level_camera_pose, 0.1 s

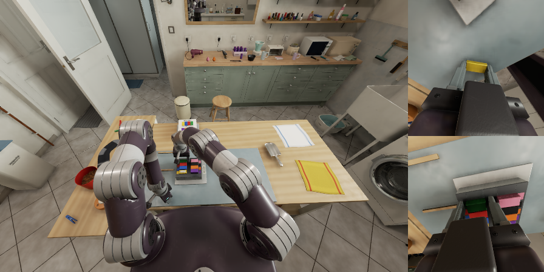R -133 771 453, -1 100 0, 100 1 4, 56. L -215 830 238, 0 100 -1, 72 0 -70, 44. Base. Camera 855, 0 76 65, 100 0 0
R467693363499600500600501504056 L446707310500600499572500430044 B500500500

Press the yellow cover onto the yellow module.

R467690363 L446706310500600499572499431033
